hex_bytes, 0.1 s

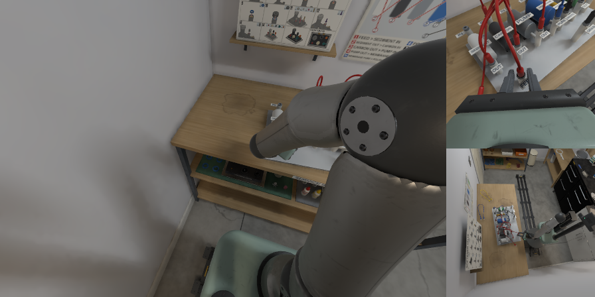R 243 528 411, 59 63 51, 66 0 -76, 27. Base. Camera 1422, 0 80 59, 100 0 0

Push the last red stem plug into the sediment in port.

8087FD790800800800BAE800800800
